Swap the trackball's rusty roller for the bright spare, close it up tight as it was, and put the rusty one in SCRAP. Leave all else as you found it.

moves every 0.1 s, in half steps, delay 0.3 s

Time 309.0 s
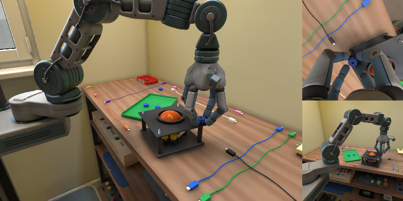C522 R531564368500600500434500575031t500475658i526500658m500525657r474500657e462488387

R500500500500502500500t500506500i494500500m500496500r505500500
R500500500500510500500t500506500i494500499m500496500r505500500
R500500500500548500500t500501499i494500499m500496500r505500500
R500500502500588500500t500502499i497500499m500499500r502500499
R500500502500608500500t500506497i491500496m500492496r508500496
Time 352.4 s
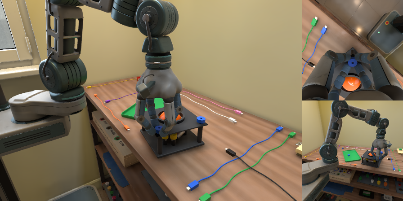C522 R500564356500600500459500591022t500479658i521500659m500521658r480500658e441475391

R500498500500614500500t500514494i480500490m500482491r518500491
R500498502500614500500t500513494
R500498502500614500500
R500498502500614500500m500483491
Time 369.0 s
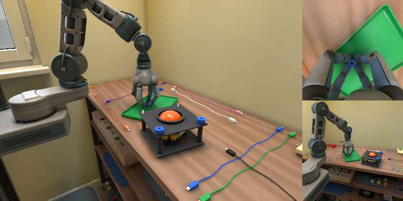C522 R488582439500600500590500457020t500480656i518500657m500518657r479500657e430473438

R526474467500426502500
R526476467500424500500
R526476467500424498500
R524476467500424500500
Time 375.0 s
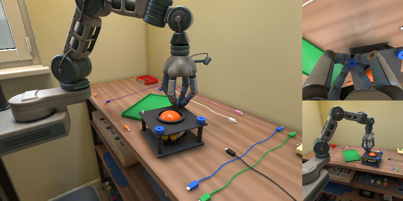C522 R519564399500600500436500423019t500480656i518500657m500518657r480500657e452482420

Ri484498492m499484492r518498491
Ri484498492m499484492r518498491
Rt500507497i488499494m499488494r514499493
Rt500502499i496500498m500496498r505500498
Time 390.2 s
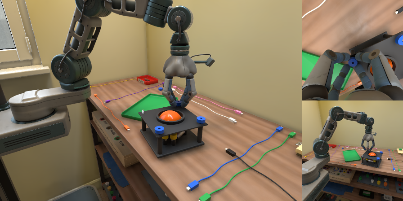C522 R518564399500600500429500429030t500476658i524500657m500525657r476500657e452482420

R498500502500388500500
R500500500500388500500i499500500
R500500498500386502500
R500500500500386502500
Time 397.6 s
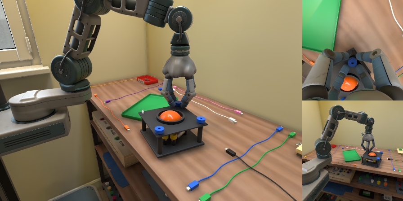C522 R519564399500600500561500421032t500475657i525500657m500525657r475500657e452480418

R500498502500392500500
R500498500500392500500
R500500500500392500500
R500500500500392500500
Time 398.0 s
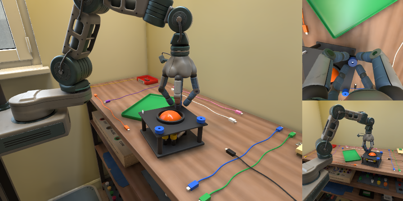C522 R519564399500600500599500488032t500475657i525500657m500525657r475500657e451479416

R500500500500392500500
R500500500500390500500
R498500500500390500500
R498500500500392500500
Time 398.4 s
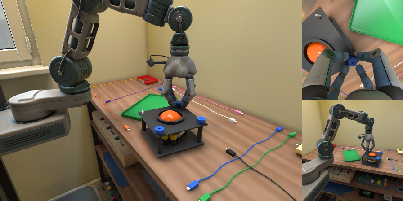C522 R519564399500600500578500562032t500475657i525500657m500525657r475500657e451478414

R500500500500392500500
R500500500500392500500
R500500500500392500500
R500500500500392500500
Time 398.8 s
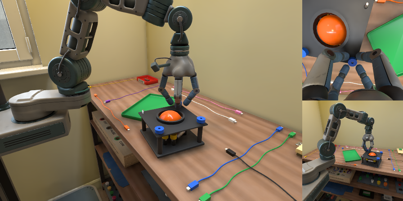C522 R518564399500600500510500600032t500475657i525500657m500525657r475500657e450478411

R500500500500400500500
R500498500500436500500
R500498500500476500500
hold
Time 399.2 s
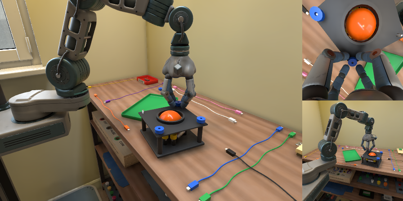C522 R518564399500600500436500577032t500475657i525500657m500525657r475500657e450477408

hold
hold
hold
Rt500505500i496500500m500495500r505500500
hold
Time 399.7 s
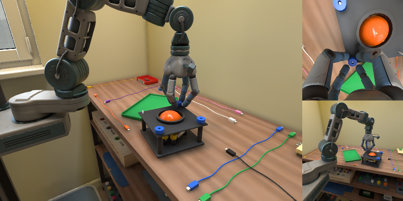C522 R518564399500600500417500556032t500475657i525500657m500525657r475500657e450477407

Rt500505500i496500500m500495500r505500500
R500500500500508500500t500505500i496500500m500495500r505500500
R500500500500546500500t500501500i496500500m500495500r505500500
R500500500500586500500i495500501m500500499r501500500
R500502500500606500500t500505497i494500497m500493496r507500496
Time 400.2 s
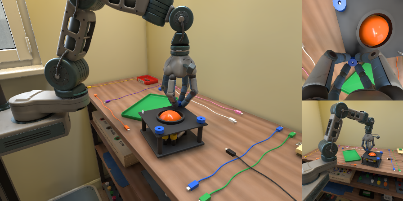C522 R518564399500600500418500557022t500480658i521500657m500521658r479500658e450477407

R500502500500612500500t500511495i488500493m500486493r514500493
R500500500500612500500t500514494i483500490m500481491r519500490
R500500500500610500500t500512494m500482491e502504522
R500500500500610500500
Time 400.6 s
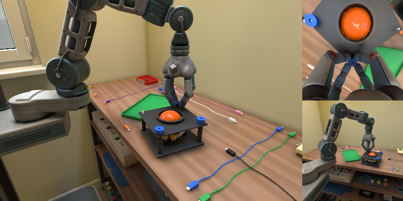C522 R518564399500600500465500594020t500481657i519500658m500520657r481500658e450478409

R500500502498612500500
R500500500500612502500
R500498500500610500500
R500500500500610500500
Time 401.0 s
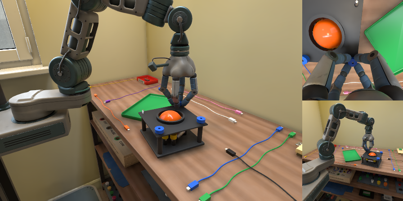C522 R519564399500600500544500590018t500482657i519500657m500519657r482500657e451478413

R500500500500612500500
R500500500500612500500
R500500500500610500500
R500498502500610500500
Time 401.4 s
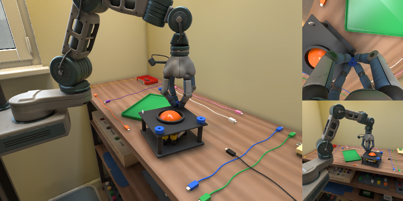C522 R518564399500600500592500539018t500482657i519500657m500519657r482500657e451479415

R500498500500612500500
R500500500500612500500
R500500500500610500500
R500498500500610500500
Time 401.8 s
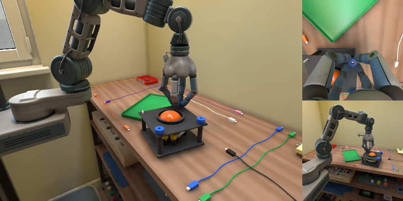C522 R518564399500600500587500451018t500482657i519500657m500519657r482500657e451480417

R500498500500612500500
R500500500500612500500
R500500500500610500500
R500500500500610500500
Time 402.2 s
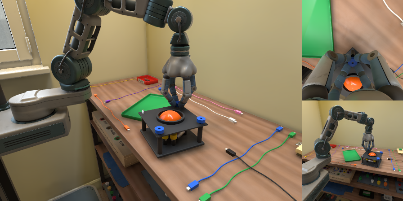C522 R518564399500600500535500406018t500482657i519500657m500519657r482500657e452481419

R500500500500612500500
R500498500500612500500
R500500500500612500500
R500500500498612500500
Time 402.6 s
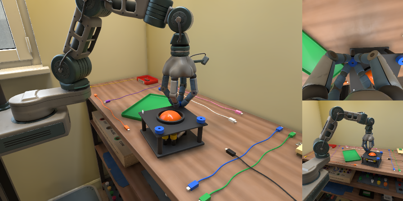C522 R518564399500600500456500410018t500482657i519500657m500519657r482500657e452482420

R500500500498604500500
R500500500500568500500
hold
hold
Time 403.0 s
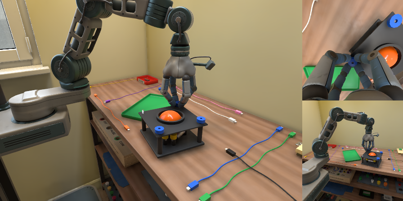C522 R518564399500600500402500479019t500481657i519500657m500519657r482500657e452483421

hold
Rt500506498i490500496m500490496r509500496
Rt500499500i499500500m500499500r499500500
Rt500498500i502500500m500502500r498500500
Rt500496500i504500500m500504500r496500500
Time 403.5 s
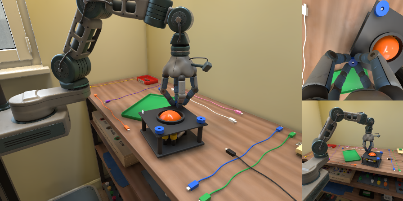C522 R519564399500600500400500498019t500481657i520500657m500520657r482500657e452483421

Rt500491499i510500499m500510499r490500499
Rt500491500i508500500r490500500
Rt500494500m500506500r493500500
Rm500502500r498500500
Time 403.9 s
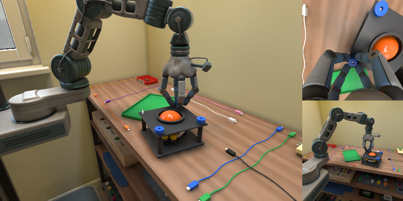C522 R518564399500600500400500499026t500477657i523500658m500523658r478500658e452483421

R500494502
R500482500
R500470508500494498500
R497462525500480500500
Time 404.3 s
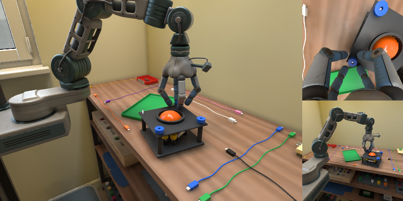C522 R518564399500600500400500499041t500470657i530500657m500530657r470500657e452483421

R493468548500460500500
R493484571500442500500
R492498585500430500500
R490506589500426500500
